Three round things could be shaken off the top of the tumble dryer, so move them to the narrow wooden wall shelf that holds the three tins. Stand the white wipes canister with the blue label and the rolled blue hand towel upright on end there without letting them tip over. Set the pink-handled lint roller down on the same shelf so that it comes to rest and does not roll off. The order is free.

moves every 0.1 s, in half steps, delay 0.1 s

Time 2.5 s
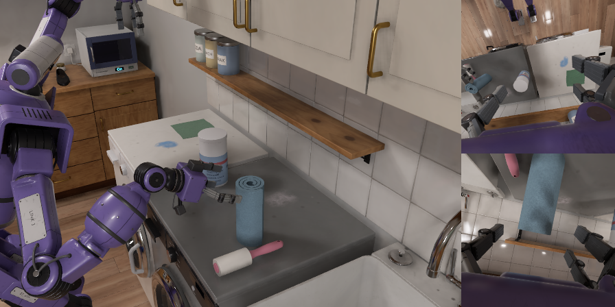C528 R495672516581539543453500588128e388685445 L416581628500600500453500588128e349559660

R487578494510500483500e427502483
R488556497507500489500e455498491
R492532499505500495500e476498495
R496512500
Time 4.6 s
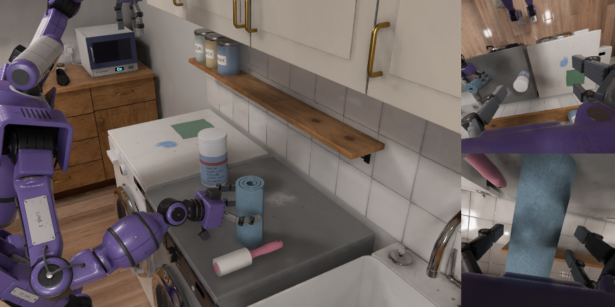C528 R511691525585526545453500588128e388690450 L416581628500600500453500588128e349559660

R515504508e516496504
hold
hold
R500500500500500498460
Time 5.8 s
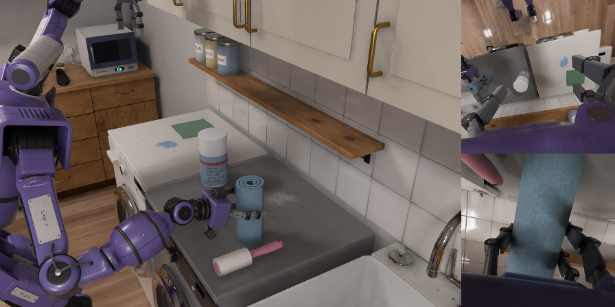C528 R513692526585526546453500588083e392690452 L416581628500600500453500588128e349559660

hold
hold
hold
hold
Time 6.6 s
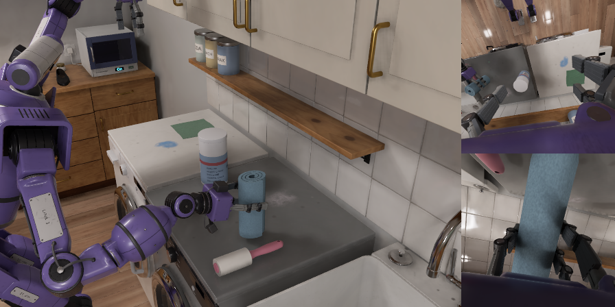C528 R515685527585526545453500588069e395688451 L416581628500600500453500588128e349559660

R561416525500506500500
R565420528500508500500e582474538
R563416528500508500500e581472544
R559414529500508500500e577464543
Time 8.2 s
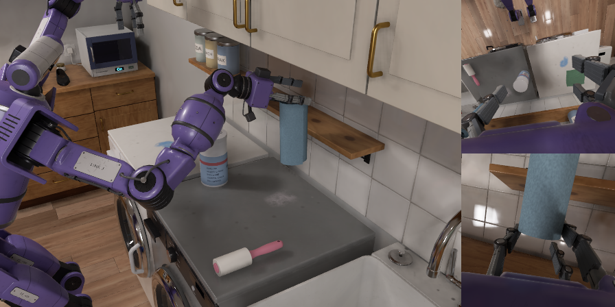C528 R548612552593526526473500596069e447646482 L416581628500600500453500588128e349560660

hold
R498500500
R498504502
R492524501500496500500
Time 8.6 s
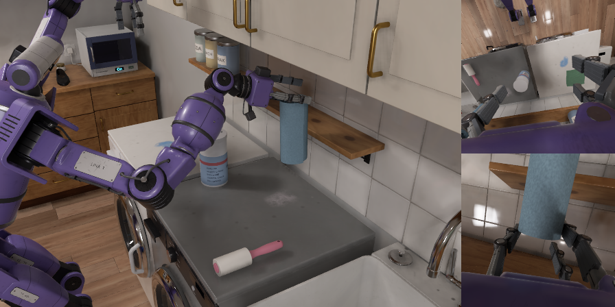C528 R548612552593526527472500596069e447646482 L416581628500600500453500588128e349560660

R486546500500492500500
R484562498500488500500
R482568498500488500500e472540466
R480570498500488500500
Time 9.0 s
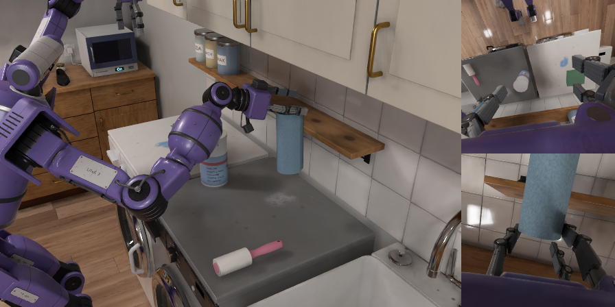C528 R545623552591526533466500594069e444650477 L416581628500600500453500588128e349560660

R480572502500488500500
R480572500500488500500
R482570498500486500500
R480570500500486500500e469530474
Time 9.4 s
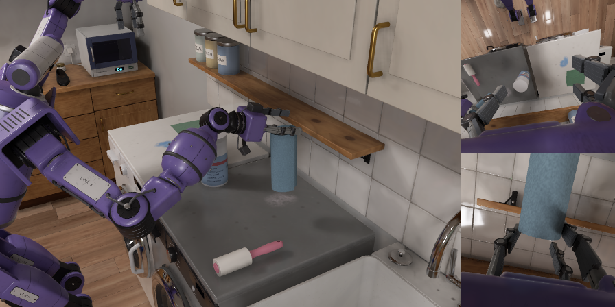C528 R540639552588525541457500590069e437658469 L416581628500600500453500588128e349559660

R480570500500488500500e470532478
R482570500500490502500e472528481
R486566500498490502500e476524483
R490558499e481522490
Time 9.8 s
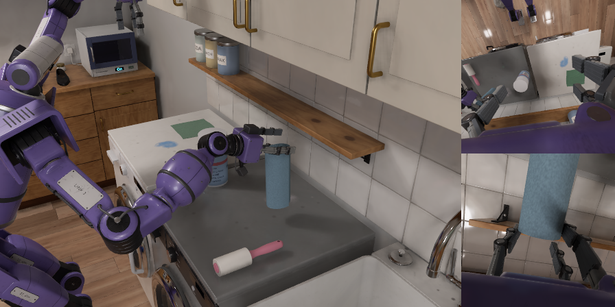C528 R536654552583525549449500586069e430665464 L416581628500600500453500588128e349559660

R494552499500496500500e484524496
R498536502e488518499
R500524500
R500516500
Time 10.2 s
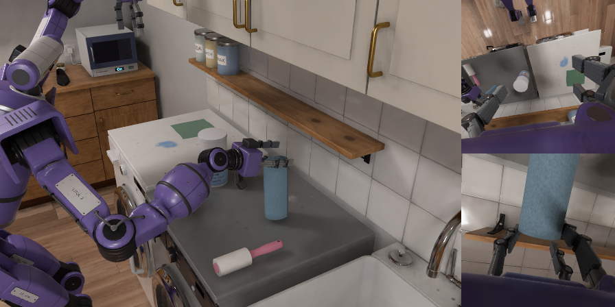C528 R535664552582525551447500585069e427670463 L416581628500600500453500588128e349559660

R500516500
R500516500
R500514500
hold
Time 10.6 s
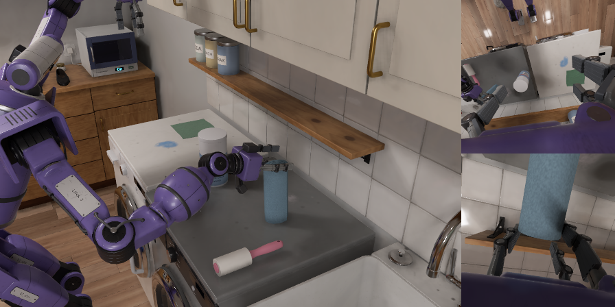C528 R535667552582525551447500585069e426672463 L416581628500600500453500588128e349559660

hold
hold
R500506498500500502540
R500504498500500502540
R498504500500500502540
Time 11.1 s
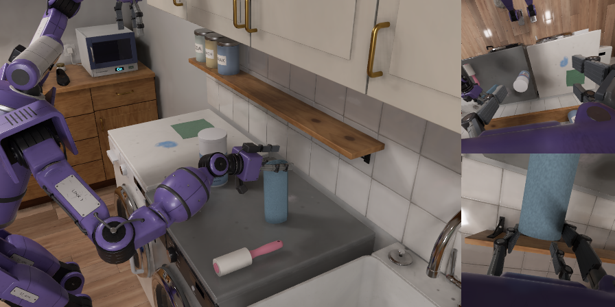C528 R535667552582525552447500585069e426672463 L416581628500600500453500588128e349559660

R498502500498500502540
R500502500498500500540
R500498500500500500537
hold
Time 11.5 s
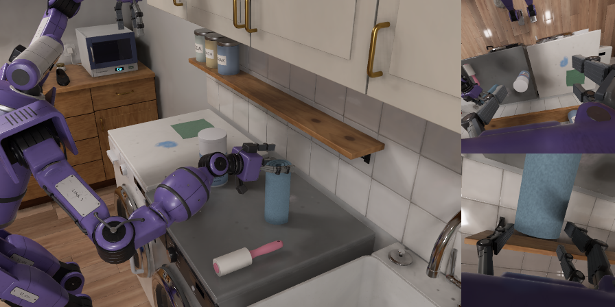C528 R535668552582526551447500585107e426671463 L416581628500600500453500588128e349559660

R500500500
hold
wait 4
R498500500
hold
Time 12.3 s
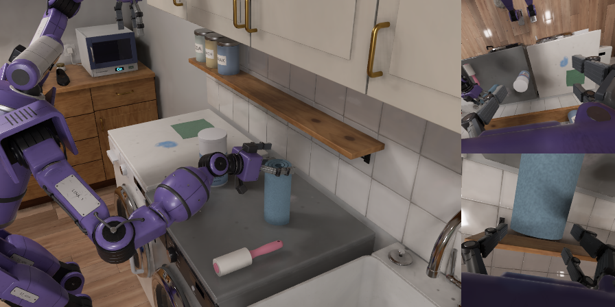C528 R535668552582526551447500585118e426671463 L416581628500600500453500588128e349559660

hold
hold
R500518500
R500536500
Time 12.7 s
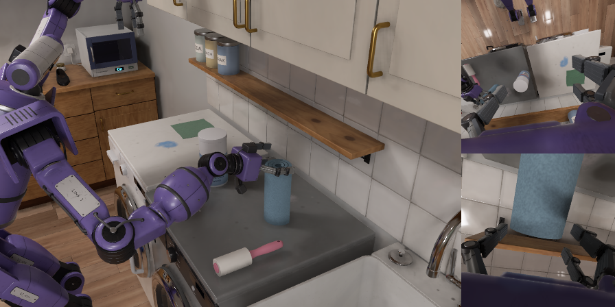C528 R535668552582526551447500585118e426671463 L416581628500600500453500588128e349559660

R502546500
R502546500
R502546500
R502546500
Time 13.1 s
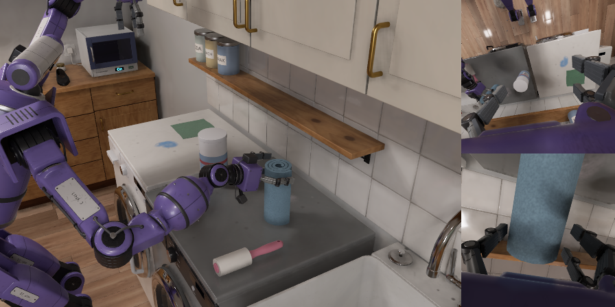C528 R535678552582526551447500585118e424676464 L416581628500600500453500588128e349559660

R500546500
R500544500
R500540500
R500530500
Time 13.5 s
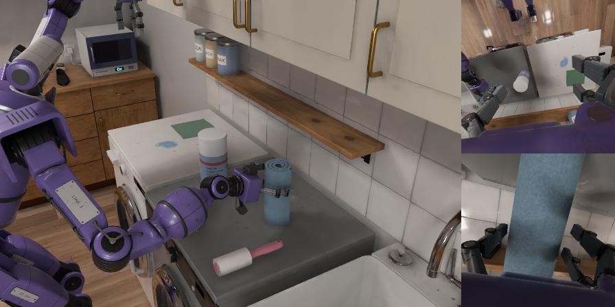C528 R536688552582526551447500585118e422681465 L416581628500600500453500588128e349559660

R500518500
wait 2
R500498500500500500460
R500498500500500500460
R500500500500500500460
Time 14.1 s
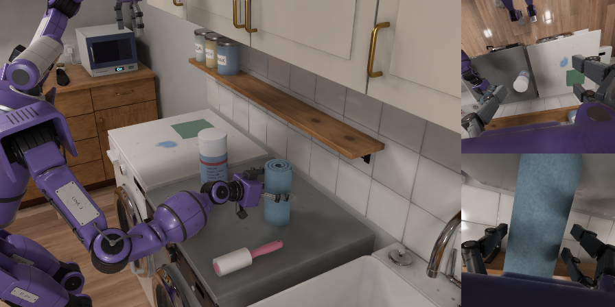C528 R536691552582526551447500585118e421683466 L416581628500600500453500588128e349559660

hold
hold
R500500500500500500462
hold
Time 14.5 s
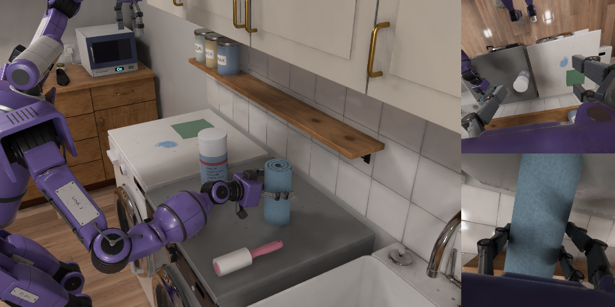C528 R536691552582526551447500585093e420683466 L416581628500600500453500588128e349559660

hold
hold
hold
hold
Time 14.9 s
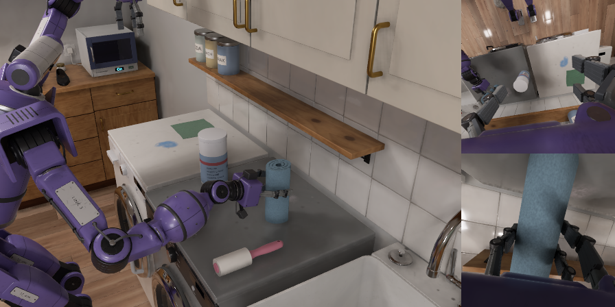C528 R536691552582526551447500585074e421683466 L416581628500600500453500588128e349559660

hold
hold
hold
hold
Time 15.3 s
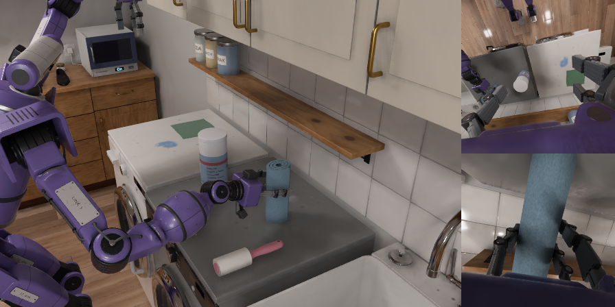C528 R535691552582526551447500585069e421683466 L416581628500600500453500588128e349559660

R502478500500502500500e504500502
R504448500e510488499
R508414501500504498500
R512400499500508500500
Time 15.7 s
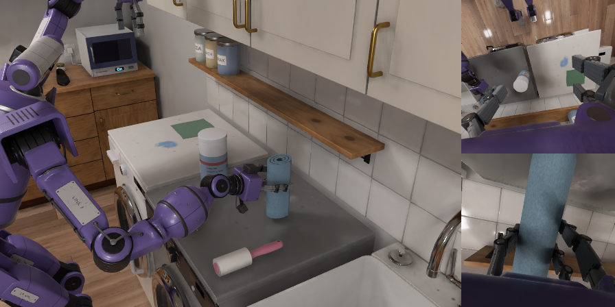C528 R536683552582526550448500585069e422682466 L416581628500600500453500588128e349560660

R514394500500510500500
R516392500500512500500
R518394500500512500500e540462521
R518392500500512500500e539460525
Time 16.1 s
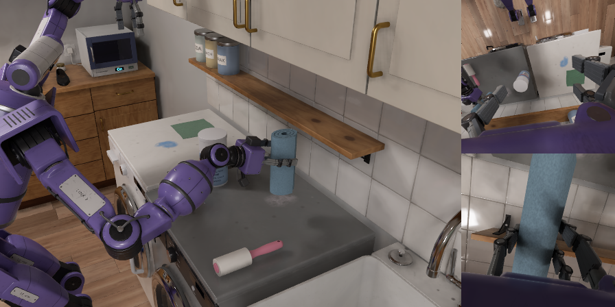C528 R539660552586526543455500589069e429673468 L416581628500600500453500588128e349559660

R516392500500512498500e541454527
R516392500500512498500e541448527
R516396500500510500500e541446531
R518394502500510500500e540444535
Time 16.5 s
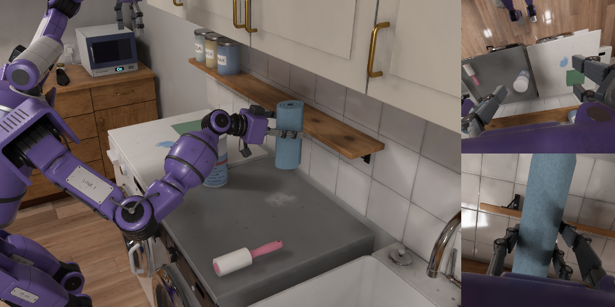C528 R543637551590526535463500593069e438663474 L416581628500600500453500588128e349559660

R516400500500512500500e536446537
R514410500500510498500e530450534
R510428501500506498500
R506454501500504500500e513464510
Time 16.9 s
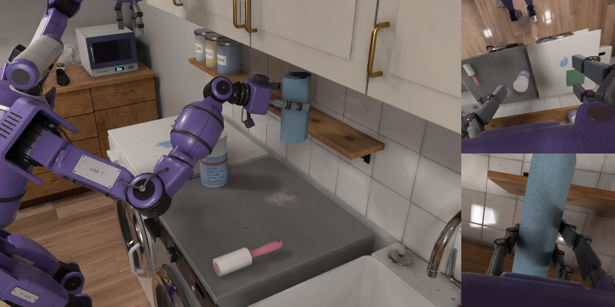C528 R547616552592526528471500596069e446651481 L416581628500600500453500588128e349559660

R504476498e506476501
hold
hold
hold
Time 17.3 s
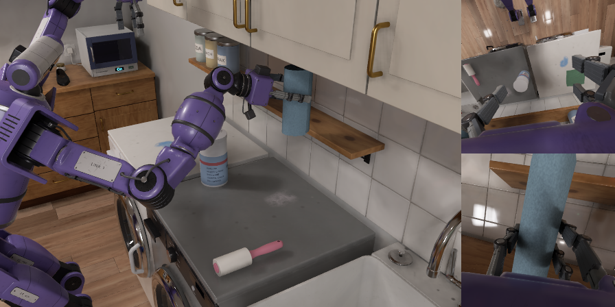C528 R548611552593526527472500596069e448646483 L416581628500600500453500588128e349559660

R521500513
R545502526e517478530
R566506536500502500500e521470543
R576504539e524464553
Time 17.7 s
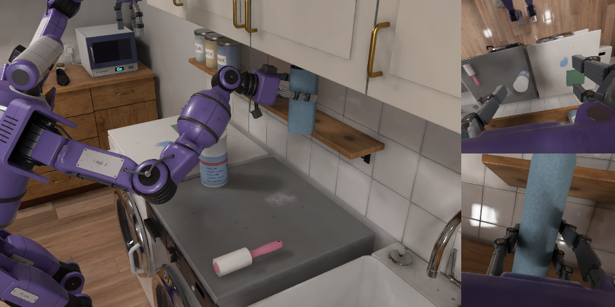C528 R554612555593526527472500596069e449644486 L416581628500600500453500588128e349559660

R577506544e524470565
R576504541e521462563
R562504534e516460552
R546502522e510466537
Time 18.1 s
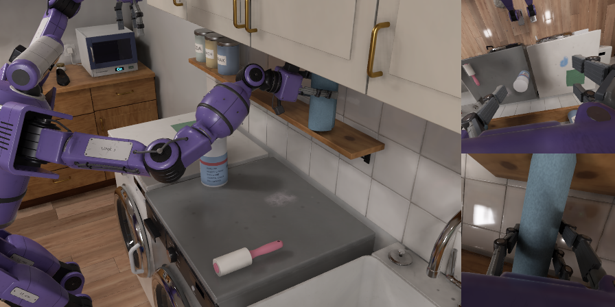C528 R571614564593526526473500596069e455636499 L416581628500600500453500588128e349559660

R527506513
R511510505
R502512502
R500514500
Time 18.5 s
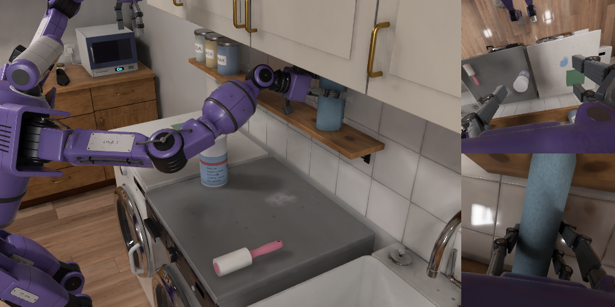C528 R576615567593526527472500596069e456632505 L416581628500600500453500588128e349559660

hold
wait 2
R500508500500500502540
R500508500500500502540
R500508500500500502540
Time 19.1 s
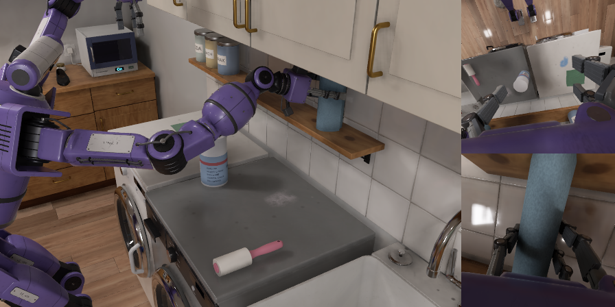C528 R576616567593525527472500596069e456633505 L416581628500600500453500588128e349559660

R500508500500500502540
R500504500500500500540
R500500500500500500537
hold
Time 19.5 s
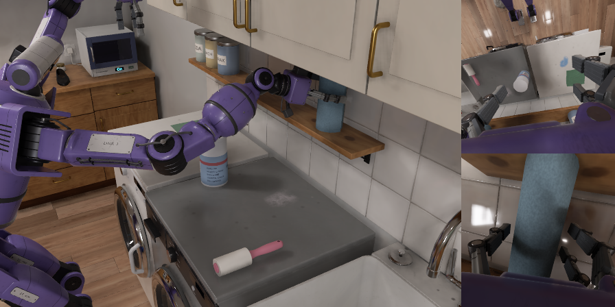C528 R576617567593525527472500596119e456634505 L416581628500600500453500588128e349559660

hold
hold
hold
R477500493
R450498484
